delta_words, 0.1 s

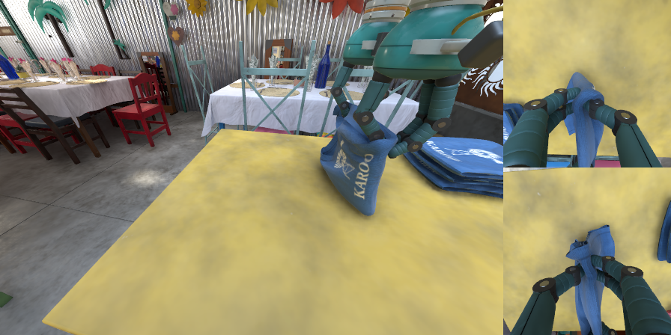R 216 109 375, -1 100 1, 98 1 -21, 1, tips 0 -6 145, 12 11 147, -12 13 145. L 190 113 226, 0 100 0, -98 0 21, 0, tips 0 -1 142, 12 -17 146, -12 -19 145. Base. Head 0 35. Camera 1058, 0 57 82, 100 0 0

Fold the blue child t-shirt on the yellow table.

R left 20 down 22 away 5 tipaway 0 close 1t500523486i500480490m500486494 L left 20 down 23 away 3 tipaway 0t500483489i500518493m500515494
